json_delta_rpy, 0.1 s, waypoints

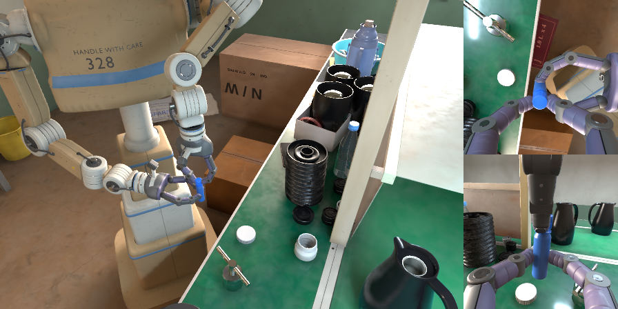R 397 94 211, 55 83 -5, 83 -55 0, 12, tips 0 -14 145, 0 14 145. L 399 100 261, 0 0 -100, -59 -81 0, 10, tips 0 13 145, 0 -14 145. Camera 1020 -46 861, -72 28 -63, 38 93 -2

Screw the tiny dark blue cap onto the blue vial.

{"right": {"position": {"x": 0.5, "y": 1.4, "z": -0.9}, "rotation": {"roll": -0.2, "pitch": 0.0, "yaw": 0.4}, "grip": 0.00, "thumb": {"thumb_x": 0.0, "thumb_y": 25.0, "thumb_z": -14.0}, "index": {"index_x": 0.0, "index_y": -35.0, "index_z": -20.0}}, "left": {"position": {"x": 0.3, "y": -0.7, "z": 0.7}, "rotation": {"roll": -0.3, "pitch": 0.2, "yaw": 0.2}, "grip": 0.03, "thumb": {"thumb_x": 0.0, "thumb_y": 1.0, "thumb_z": 0.0}, "index": {"index_x": 0.0, "index_y": -1.0, "index_z": 0.0}}}
